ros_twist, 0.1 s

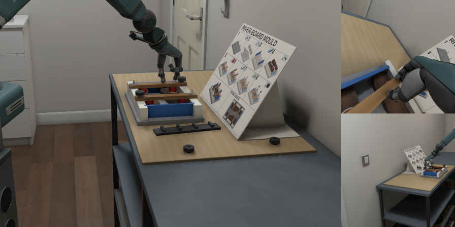R 504 -469 965, 0 0 -100, 67 -74 0, 22, tips 15 19 125, 16 68 124, 6 43 74. Base. Camera -1095 -648 1405, 94 10 -34, 12 -99 2

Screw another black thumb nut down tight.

twist: {linear: {x: 0.047, y: -0.076, z: 0.003}, angular: {x: 0.00, y: 0.00, z: 0.00}}
gripper: {position: 0.024}
thumb: {thumb_x: 0.000, thumb_y: 0.000, thumb_z: 0.000}
index: {index_x: -0.003, index_y: 0.026, index_z: 0.006}
middle: {middle_x: 0.000, middle_y: 0.000, middle_z: 0.000}
cmd_vel: {linear: {x: 0.000, y: 0.000}, angular: {z: 0.00}}
